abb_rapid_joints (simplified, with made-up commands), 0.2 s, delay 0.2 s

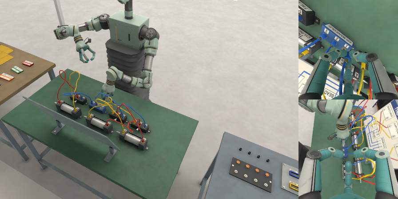R joints 73 48 -53 128 -118 78 -100, 463 -72 350, 33 70 -64, 90 -43 0, 27, tips 0 -22 133, 19 11 133, -19 11 132. L joints 40 15 -37 106 85 -136 72, 531 87 99, 30 -16 -94, -85 40 -34, 9, tips 0 11 145, 11 -5 145, -13 -7 146. Torso joints 436. Base. Camera 1389 814 1234, -64 -28 -71, -45 89 6
T_ROB_R: MoveAbsJ [72.7,47.9,-53.3,127.8,-117.6,78.4,-99.9], v10, fine, tool0;
T_ROB_R: g_MoveTo 27.0;
T_ROB_R: Set_thumb [0.0,-21.6,132.5];
T_ROB_R: Set_index [18.6,10.6,132.7];
T_ROB_R: Set_middle [-18.5,11.0,132.5];
T_ROB_L: MoveAbsJ [39.7,15.4,-36.8,105.8,84.8,-135.6,72.4], v10, fine, tool0;
T_ROB_L: g_MoveTo 9.2;
T_ROB_L: Set_thumb [0.0,10.9,144.5];
T_ROB_L: Set_index [10.8,-5.5,144.8];
T_ROB_L: Set_middle [-13.0,-7.1,145.5];
Set_torso [436.2];
Set_base [0.0,0.0,0.0];

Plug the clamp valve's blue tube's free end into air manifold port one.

T_ROB_R: MoveAbsJ [72.7,48.0,-53.3,128.0,-117.6,78.4,-99.8], v10, fine, tool0;
T_ROB_R: g_MoveTo 26.9;
T_ROB_R: Set_thumb [0.0,-20.9,132.6];
T_ROB_R: Set_index [19.0,10.7,132.7];
T_ROB_R: Set_middle [-17.7,10.4,132.6];
T_ROB_L: MoveAbsJ [42.0,10.4,-36.6,96.1,74.6,-129.9,68.5], v200, fine, tool0;
T_ROB_L: g_MoveTo 21.8;
T_ROB_L: Set_thumb [0.0,-12.2,129.5];
T_ROB_L: Set_index [-20.3,11.7,118.9];
T_ROB_L: Set_middle [18.5,10.9,119.5];
Set_base [0.0,-0.1,0.0];
